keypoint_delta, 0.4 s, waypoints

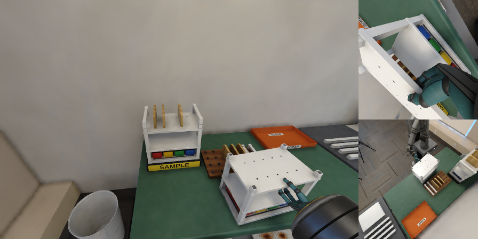R 393 485 347, -21 -26 94, -4 97 26, 12, tips 12 26 105, 17 51 105, 3 51 104. Base. Camera 1439, 0 52 86, 100 0 0

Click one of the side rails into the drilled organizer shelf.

R500500499500491498500510503t501496500i500505501m500505501 B500500500
